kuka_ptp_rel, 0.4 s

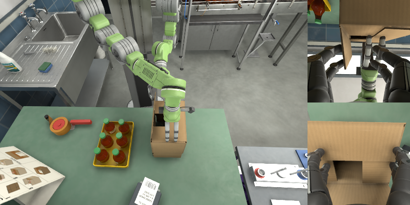R joints -31 56 28 16 44 -124 83, 612 118 240, 0 1 -100, 99 -16 0, 126, tips 19 -78 144, 18 77 145, -18 78 144, -18 -75 146. L joints -21 -45 44 123 5 -66 -59, 485 91 286, 90 -15 -41, 16 99 -1, 58, tips 18 36 146, 18 -39 146, -18 -36 147, -18 36 147. Torso joints 824. Base. Camera 942 25 897, -58 4 -82, 13 99 -5

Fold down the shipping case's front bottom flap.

R: SET_ring({ring_x 0.0, ring_y -4.6, ring_z -1.5})
L: PTP_REL {A1 1.21, A2 -0.14, A3 -3.19, A4 -1.30, A5 -1.25, A6 5.74, A7 -1.77}
L: GRIP(39.3)
L: SET_index({index_x 0.0, index_y 2.9, index_z -0.3})
